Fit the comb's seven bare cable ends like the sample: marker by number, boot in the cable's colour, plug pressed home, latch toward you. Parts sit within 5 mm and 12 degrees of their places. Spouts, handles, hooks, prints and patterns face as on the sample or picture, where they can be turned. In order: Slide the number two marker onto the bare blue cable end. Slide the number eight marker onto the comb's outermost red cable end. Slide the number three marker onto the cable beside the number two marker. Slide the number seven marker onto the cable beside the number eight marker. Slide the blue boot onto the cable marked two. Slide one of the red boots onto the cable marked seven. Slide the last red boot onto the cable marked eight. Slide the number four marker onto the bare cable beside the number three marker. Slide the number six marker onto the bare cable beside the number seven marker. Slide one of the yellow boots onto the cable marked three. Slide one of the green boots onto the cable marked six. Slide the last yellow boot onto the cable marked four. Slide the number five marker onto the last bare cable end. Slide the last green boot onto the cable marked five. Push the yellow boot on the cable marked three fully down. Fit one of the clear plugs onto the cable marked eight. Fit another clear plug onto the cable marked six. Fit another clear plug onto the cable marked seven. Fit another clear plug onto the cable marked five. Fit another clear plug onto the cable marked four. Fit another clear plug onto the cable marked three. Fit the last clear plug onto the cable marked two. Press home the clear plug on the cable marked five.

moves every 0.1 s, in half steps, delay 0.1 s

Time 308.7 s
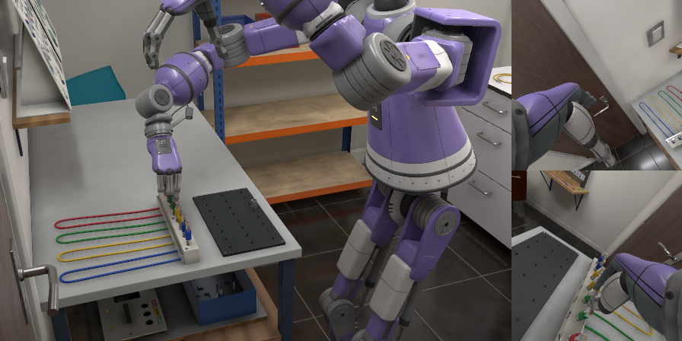C527 R449674562500600500528500404006t515531624i516562625m506543574r490540566e481607642 L471571492500600500594500535096t515512623i521394624m504394625r487393622e543574479

Rt500502500i500499500
Rt500504500i500497500
hold
Rt500504500i500497500
Rt500499500i500499500
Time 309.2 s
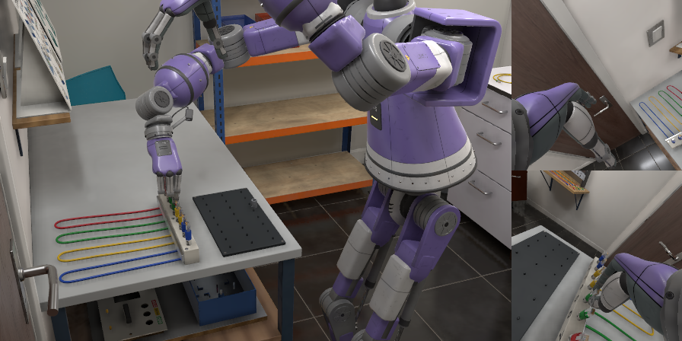C527 R449675562500600500528500404002t515534624i516559625m506543574r490540566e481608642 L471571492500600500594500535096t515512623i521394624m504394625r487393622e543574479

Rt500504499i501496499
R500500500t501509497i502492497m500500497r500500497
Rt501513496i502489496
Rm500500497r500500497
Ri501489496m500500497r500500497
Rm500500497
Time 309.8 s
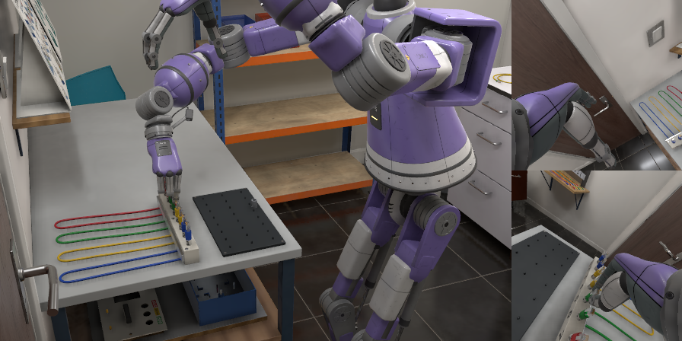C527 R449675562500600500528500404000t515536624i516557625m506543571r490540563e481608642 L471571492500600500594500535096t515512623i521394624m504394625r487393622e543574479

Rm500500497r500500497
Rm500500497r500500497
hold
Rm500500497r500501497
Rt502514495i502487495m500500497
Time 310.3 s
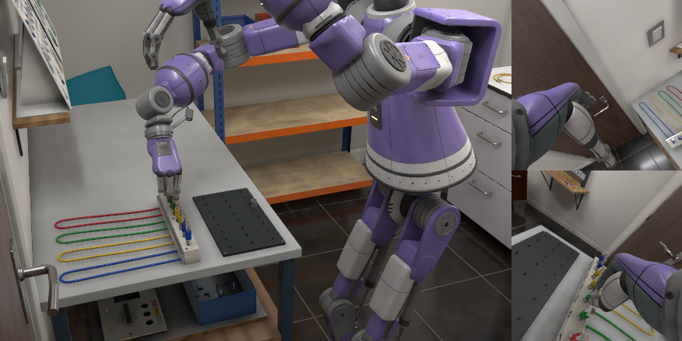C527 R449675562500600500528500404000t515536624i516557625m506544567r490541559e481608642 L471571492500600500594500535096t515512623i521394624m504394625r487393622e543574479

R500504500500498500500t503522491i504479491m500501498
R499508502500500500500t503523490i504478490m500501498r500501499
R500510500500514500500t503523490r500502499e499496507
R502512501500524500500i504478490e501492518
R502514501501506498500
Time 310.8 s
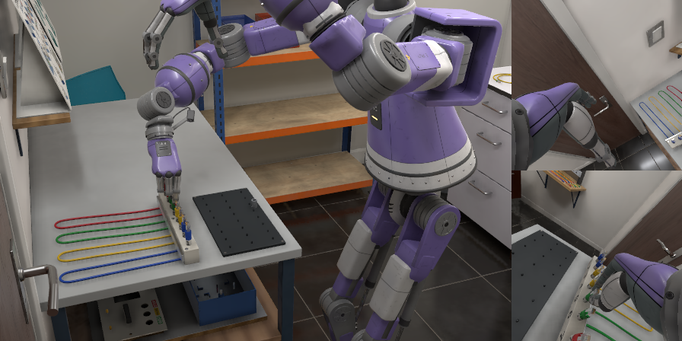C527 R449675562500600500525500403000t515537623i517557625m506545563r490542556e481607643 L471571492500600500594500535096t515512623i521394624m504394625r487393622e543574479

R500516500501486498500
R500516500500492500500
R502516501500508500500
R502518504
R500516503503498500500t505524491
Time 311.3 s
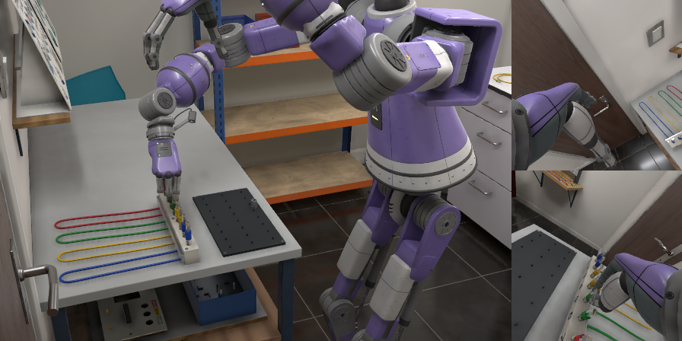C527 R449676562500600499521499402000t515537623i517556624m506545563r490543556e481607643 L471571492500600500594500535096t515512623i521394624m504394625r487393622e543574479

R500504503
R500494503
R500494503
hold
hold
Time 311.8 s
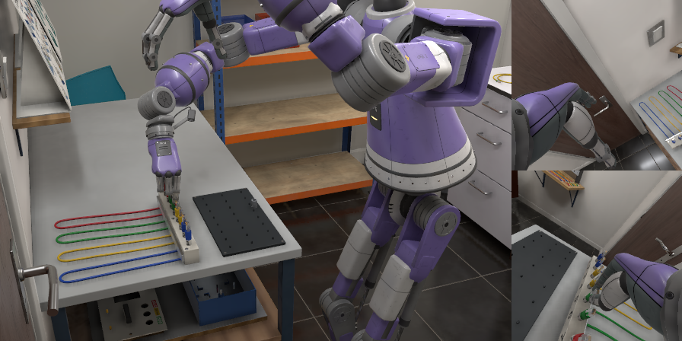C527 R449675562500600500523500403000t515537624i517557625m506545563r490543556e481607643 L470571492500600500594500535096t515512623i521394624m504394625r487393622e543574479

hold
R500498500
Rt504517493i502482493
Rt501506498i500494498
Rt500499500i501500500
Rt500499500i501501500
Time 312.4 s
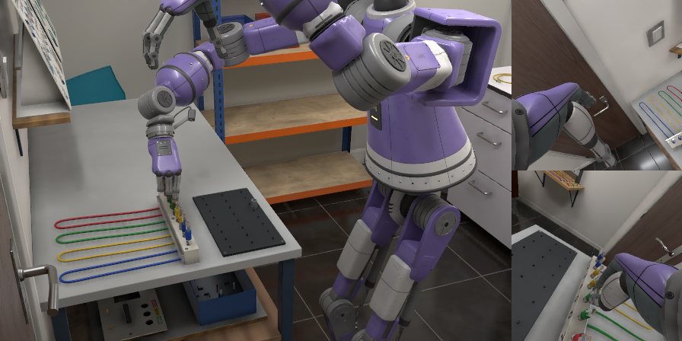C527 R449675563500600500523500403000t515537624i516558625m506545563r490543556e481607643 L471571492500600500594500535096t515512623i521394624m504394625r487393622e543574479

R500500500t500498500i500502500
Rt500498500
Rt500497500i500503500
hold
Ri500502500
Ri500503500
R500498500
R500482500t500498500
R503460503500504500500t500497500i500504500
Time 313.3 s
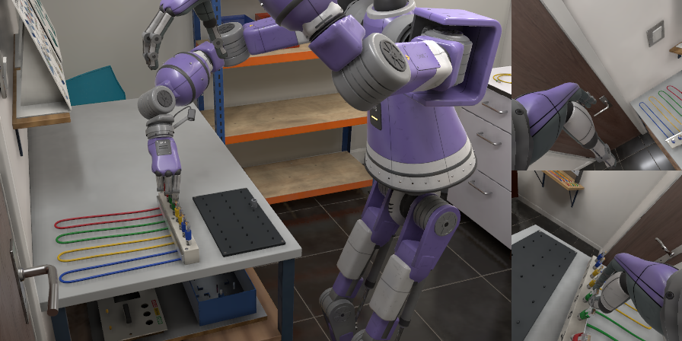C527 R449675563500600500523500403003t515534624i517560625m506545563r490543556e481607643 L471571492500600500594500535096t515512623i521394624m504394625r487393622e543574479

R514446514500522500500i499501500m500499502r500499502e501456547
R529440528500544500500m500499506r500498506
R544450541500556500500m500498507r500497506
R553466546500558500500t500499501m500500507r500498507
R550476540498554499500r500499505
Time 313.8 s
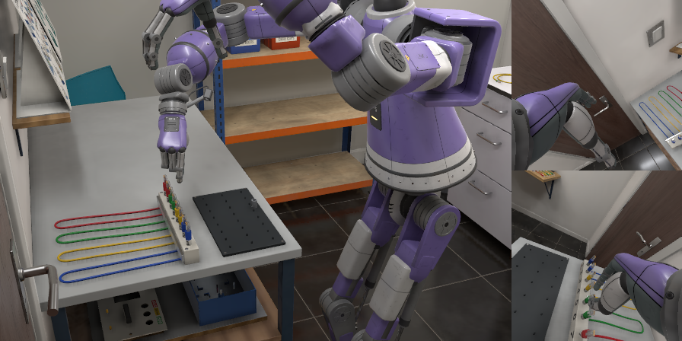C527 R455662568499600501495501400007t515531624i516563625m507543568r490541561e482595658 L471571492500600501594500535096t515512623i521394624m504394625r487393622e543574479

R542480531498546499500m500501503
R525488520500528497500m500500502
Rm500500502r500500501
R500498500
hold
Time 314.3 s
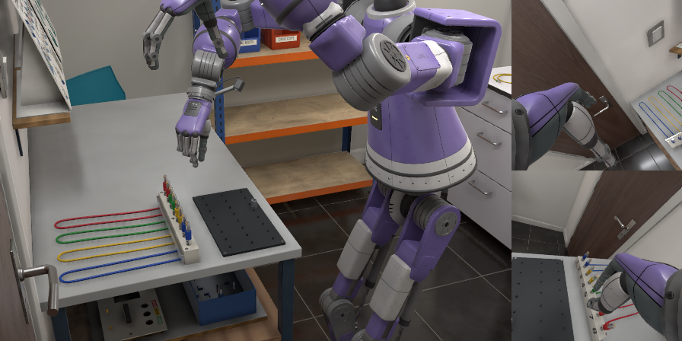C527 R463657576500600500463500407008t515530625i516563625m507543573r490540566e487591669 L471571492500600500594500535096t515512623i521394624m504394625r487393622e543574479

hold
hold
hold
hold
hold
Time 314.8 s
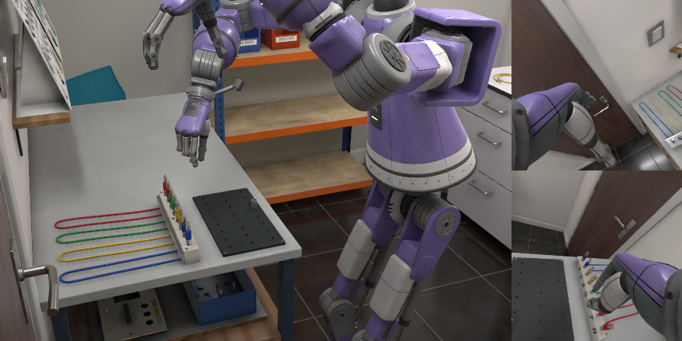C527 R463657575500600500464500407008t515530625i516563625m507543574r490540566e487591669 L471571492500600500594500535096t515512623i521394624m504394625r487393622e543574479

hold
hold
hold
hold
hold
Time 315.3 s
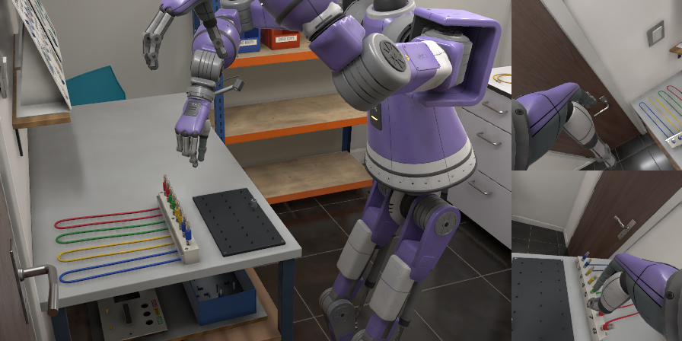C527 R463657575500600500464500407008t515530625i516563625m507543574r490540566e487591669 L471571492500600500594500535096t515512623i521394624m504394625r487393622e543574479

done
